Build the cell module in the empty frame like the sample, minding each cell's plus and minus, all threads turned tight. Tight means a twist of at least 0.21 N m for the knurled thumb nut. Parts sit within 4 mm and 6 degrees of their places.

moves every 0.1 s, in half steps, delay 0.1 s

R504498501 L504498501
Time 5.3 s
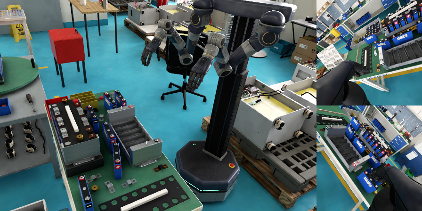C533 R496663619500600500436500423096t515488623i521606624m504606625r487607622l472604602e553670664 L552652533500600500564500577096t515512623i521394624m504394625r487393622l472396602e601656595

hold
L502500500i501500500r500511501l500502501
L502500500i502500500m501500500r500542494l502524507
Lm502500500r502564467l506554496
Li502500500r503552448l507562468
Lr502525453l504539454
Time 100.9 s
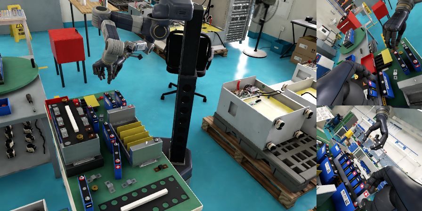C533 R436677586468586461466451420019t515530624i524564625m506564625r490540566l478539560e481668699 L438652533500600500568500427041t515481624i524426626m506426625r490460566l479461559e429588579

R465522540507530496500e464480523
R463518542502532500500e468480525
R461512542498532502500e470478524
R463504540496530503500e472478522
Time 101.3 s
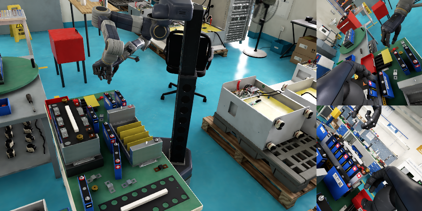C533 R427681595460587471448453429019t515530624i524564625m506564625r490540566l478539560e474663705 L438652533500600500568500427041t515481624i524426626m506426625r490460566l479461559e429588579

R465500538493528505500e474478522
R467496537491526508500e476478523
R469492537489522508500e478480523
R474488534487520509500e482480520
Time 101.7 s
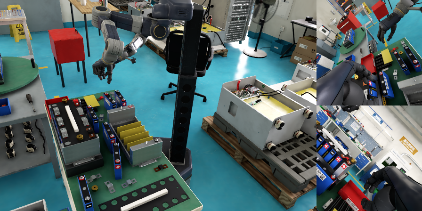C533 R419681602452584474438447442019t515530624i524564625m506564625r490540566l478539560e470660709 L438652533500600500568500427041t515481624i524426626m506426625r490460566l479461559e429588579

R477486529486518511500e483480520
R481486526486514511500e485480517
R484486523485510509500e487484517
R488486521487508509500e489484514
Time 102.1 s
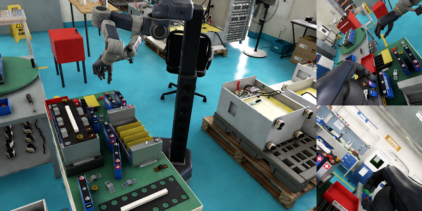C533 R413678609443577472437437456019t515530624i524564625m506564625r490540566l478539560e467656713 L438652533500600500568500427041t515481624i524426626m506426625r490460566l479461559e429588579

R489486518487508509500e490486512
R493486518487506509500e492488510
R496488513491504506500e492488510
R498490511493502505500e493490507
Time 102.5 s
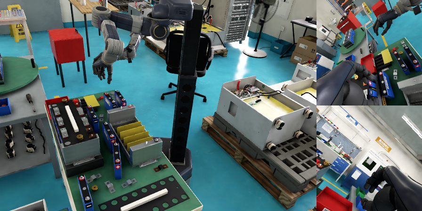C533 R410674612436570468439429466019t515530624i524564625m506564625r490540566l478539560e464652717 L438652533500600500568500427041t515481624i524426626m506426625r490460566l479461559e429588579

R500492508493502505500e497494505
R499494506495502503500e497496505
R501496504
hold
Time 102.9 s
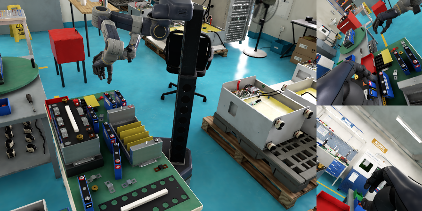C533 R410673613434567466440426469019t515530624i524564625m506564625r490540566l478539560e464651718 L438652533500600500568500427041t515481624i524426626m506426625r490460566l479461559e429588579

R502498502
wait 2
R502524500
R500554500
R500580500e512516487
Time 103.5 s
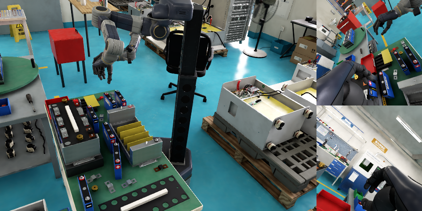C533 R409679613434567466440426469019t515530624i524564625m506564625r490540566l478539560e465653717 L438652533500600500568500427041t515481624i524426626m506426625r490460566l479461559e429588579

R502596500e510518480
R500604500e509522474
R500606500e508522466
R500604500
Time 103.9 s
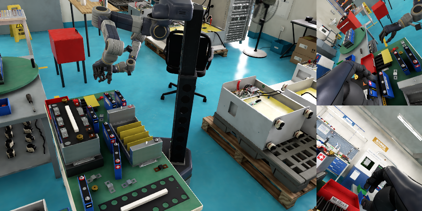C533 R409699613434567466440426469019t515530624i524564625m506564625r490540566l478539560e467656713 L438652533500600500568500427041t515481624i524426626m506426625r490460566l479461559e429588579

R502598500500498500500
R502580502
R500558502
R500532502
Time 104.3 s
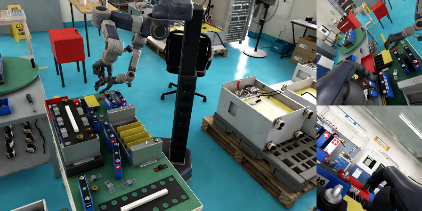C533 R409720613434567465441426469019t515530624i524564625m506564625r490540566l478539560e469661702 L438652533500600500568500427041t515481624i524426626m506426625r490460566l479461559e429588579

hold
hold
hold
hold
hold
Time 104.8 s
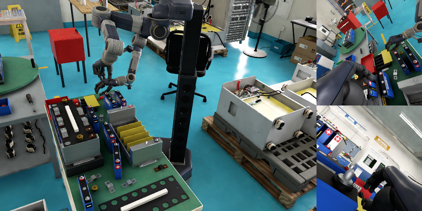C533 R409721613434567465441426469019t515530624i524564625m506564625r490540566l478539560e469661701 L438652533500600500568500427041t515481624i524426626m506426625r490460566l479461559e429588579

R500518502
R500540500
R495550497
R489548494
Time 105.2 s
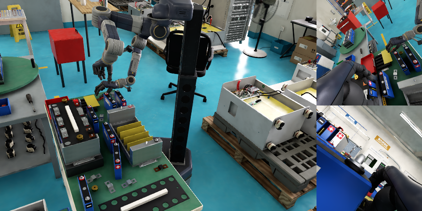C533 R408727613434567465441426469019t515530624i524564625m506564625r490540566l478539560e469662698 L438652533500600500568500427041t515481624i524426626m506426625r490460566l479461559e429588579

R484530493
R482510489
R478502490
R480500492
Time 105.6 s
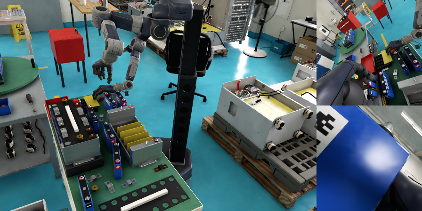C533 R403733610434567465441426469019t515530624i524564625m506564625r490540566l478539560e468663687 L438652533500600500568500427041t515481624i524426626m506426625r490460566l479461559e429588579

R489498496
hold
hold
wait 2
Rt500504500i500497500m500497500
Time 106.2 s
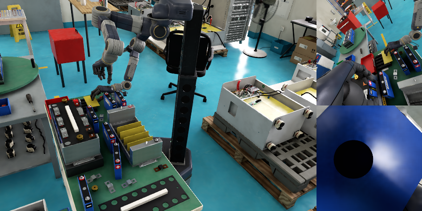C533 R402733609434567465441426469019t515530624i524564625m506564625r490540566l478539560e467662686 L438652533500600500568500427041t515481624i524426626m506426625r490460566l479461559e429588579

Ri500496500m500496500
Rt500504500i500496500m500496500
Rt500504500i500495500m500496500
Ri500495500m500496500
Rt500504500i500495500m500496500
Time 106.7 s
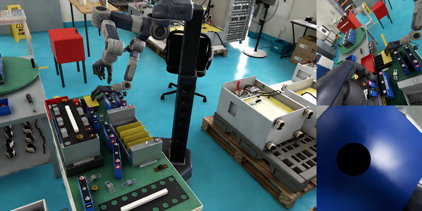C533 R402733609434567465441426469011t515534624i524560625m506560625r490540566l478539560e467662686 L438652533500600500568500427041t515481624i524426626m506426625r490460566l479461559e429588579

Rt500499500m500501500
Rt500505498i499499499m500499499r500500499
R502498502t501508497i499498498m500497498r500500497l501500497
R502488500503502495500i499498499
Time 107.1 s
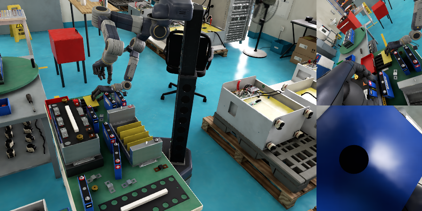C533 R402733609434567465441426469009t515533625i524557626m506559625r490540566l478539560e467662686 L438652533500600500568500427041t515481624i524426626m506426625r490460566l479461559e429588579

R500474500506502489500i499497499r500500497
R494460501510500480500t500505499m500496499r500500497l500500498
R490452500515500473500i499496499l500500498
R487450496515500471500t500502500r500500497l500500498e490486541
